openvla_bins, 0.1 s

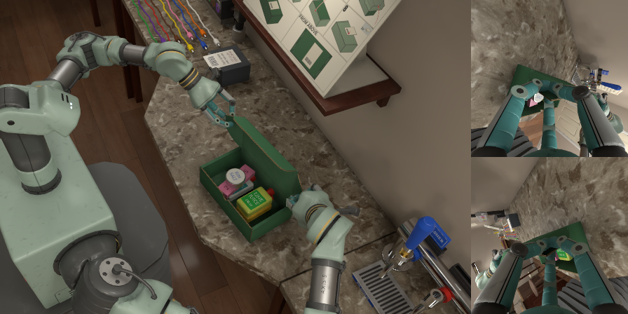R 168 101 1112, -7 -19 98, -50 85 13, 0, tips 0 -5 146, 7 2 146, -7 6 146. L -12 -102 1261, 67 65 37, 75 -58 -32, 0, tips 0 5 145, 6 -2 146, -7 -6 145. Base. Camera 1075, 7 -63 -77

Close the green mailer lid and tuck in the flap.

124 127 129 124 137 139 68 128 128 128 128 128 128 128 128 128 128 131 125 129 116 120 63 128 128 128 128 128 128 128 128 128 128 128 128
